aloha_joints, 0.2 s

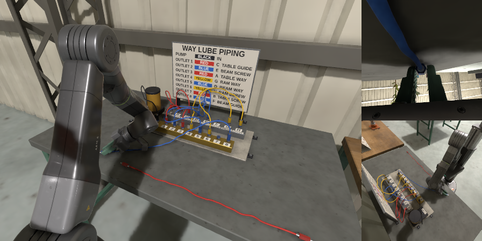R joints -20 46 87 55 77 46, 407 277 816, -49 67 -56, -81 -59 0, 13. Torso joints 350. Base. Camera 27 -307 1356, 74 42 -53, 49 -87 0
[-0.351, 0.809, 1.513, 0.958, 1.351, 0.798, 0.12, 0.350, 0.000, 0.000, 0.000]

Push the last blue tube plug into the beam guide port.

[-0.340, 0.770, 1.491, 0.937, 1.399, 0.840, 0.00, 0.350, 0.000, 0.000, 0.000]
